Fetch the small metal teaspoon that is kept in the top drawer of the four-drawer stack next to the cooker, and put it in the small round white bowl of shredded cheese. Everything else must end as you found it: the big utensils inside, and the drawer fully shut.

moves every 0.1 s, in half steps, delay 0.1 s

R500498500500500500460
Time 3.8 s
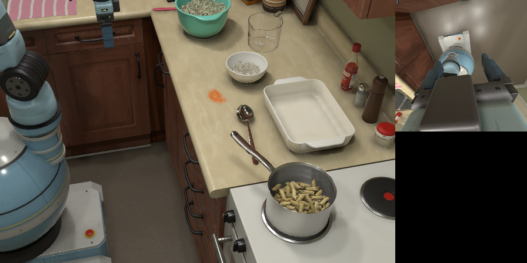C543 R431718589500600500523500403094e323647612

R504508498504504498460
R512526496510508498460
R522548491518514495460
R532566487524520493460
R536572485528524493461
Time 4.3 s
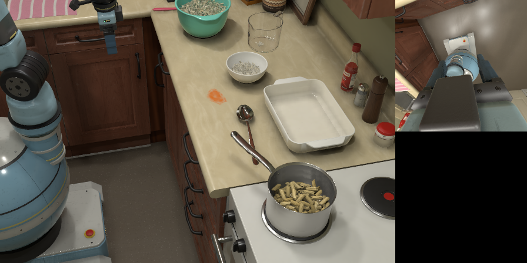C543 R435725588503600509515509402070e327646612

R536574487530524493500
R536574487530524491500
R538574485528524491500
R538574485528526491500
R538572485528526491500
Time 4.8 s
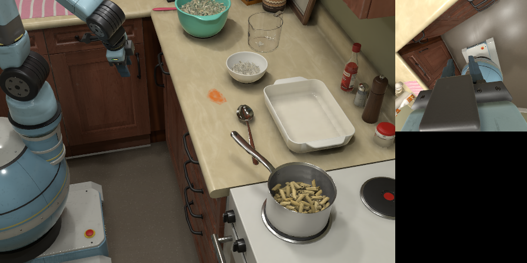C543 R445746584514593534495535406035e344644608

R538572485528524491500
R537572483528524493500
R537572483528524493500
R537572483528524491500
R537572483528524491500
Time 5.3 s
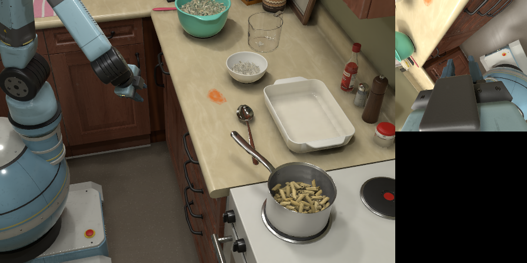C543 R455766580530580552478558422035e370645602

R537570483528524491500
R537570483530524491500
R537570481530524493500
R537570481528524493500
R537570481528526491500
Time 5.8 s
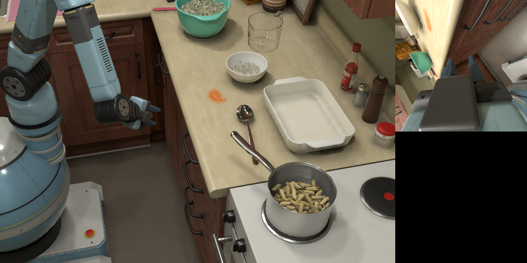C543 R466786575547562562468578447035e400655590

R537570481528526491500
R539572479528524493500
R539570479528524493500
R537570479530524491500
R531560481526522491500
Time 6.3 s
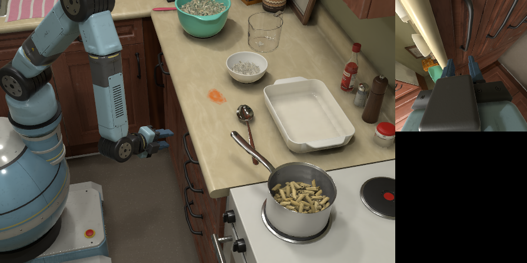C543 R477806570566542563465591477035e425674571

R526548485520518493500
R516528491512512496500
hold
hold
hold
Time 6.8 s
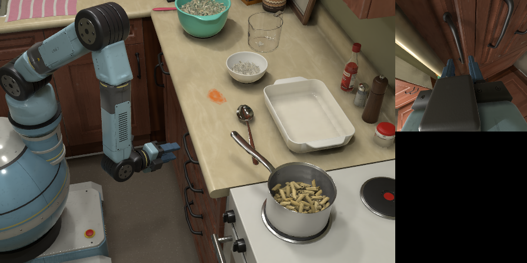C543 R481815567574531559467594492035e435689559

hold
hold
R500494500
hold
hold
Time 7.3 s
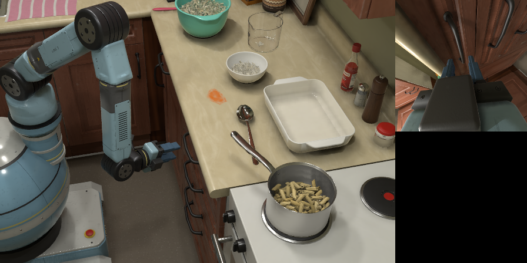C543 R481815567574531560467594492035e434689559

R500498502
R506500508
R514504514
R525508519500498500500
R531512523
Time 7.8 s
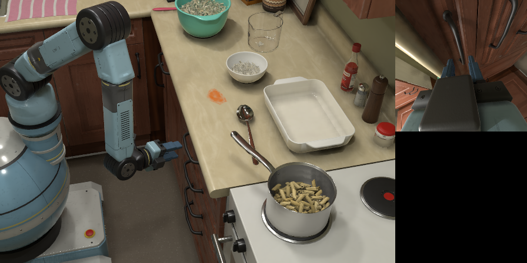C543 R484816569574531560467594492035e435689560

R533514527
R533512527
R527508523
R519506515
R510502508
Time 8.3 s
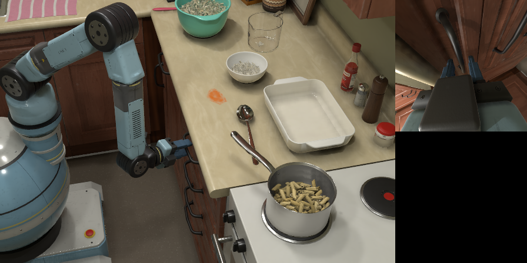C543 R492819576574531560467594492035e440693564

hold
hold
R498498500500500500465
hold
hold
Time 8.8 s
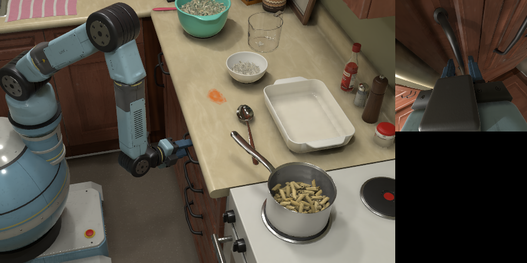C543 R493820576574531560467594492029e441693564

R500496500
hold
hold
hold
hold
